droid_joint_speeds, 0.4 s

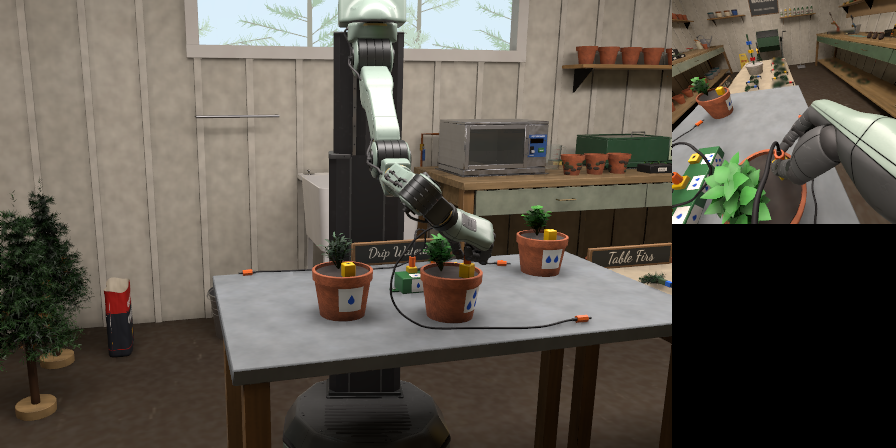R joints -5 43 47 48 -112 -53, 580 200 166, -64 7 -77, 13 99 -2, 5, tips 20 38 149, 21 73 150, 8 52 90, -13 48 80. Torso joints 719. Base. Camera 1984 -127 543, -98 1 -21, 1 100 0

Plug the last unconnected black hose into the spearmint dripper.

[0.00, 0.00, 0.00, 0.00, 0.00, 0.00, 1.00, 0.010, 0.082, -0.034, 0.015, -0.074, -0.035, -0.001, 0.000, -0.010, 0.000, 0.000, -0.009, 0.000, 0.000, 0.000, 0.000]
